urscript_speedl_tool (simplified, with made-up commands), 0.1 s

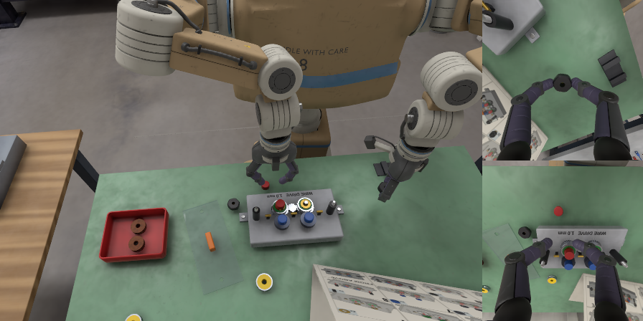R 45 632 374, 0 100 -1, 100 0 3, 32, tips 0 -25 146, 0 24 147. L 309 643 354, 0 100 0, 50 0 86, 25, tips 0 21 146, 0 -21 147. Base. Camera 731, -4 82 56, 100 5 0

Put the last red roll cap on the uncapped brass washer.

right: speedl(in_tool([0.116, -0.033, 0.136, 0.02, 0.01, -0.42]), a=5)
right: rq_move(190)
right: set_thumb([0.000, 0.000, 0.000])
right: set_index([0.000, 0.000, 0.000])
left: speedl(in_tool([0.000, 0.000, 0.000, 0.00, 0.00, 0.00]), a=5)
left: rq_move(234)
left: set_thumb([0.000, 0.000, 0.000])
left: set_index([0.000, 0.000, 0.000])
set_base([0.000, 0.000, 0.00])
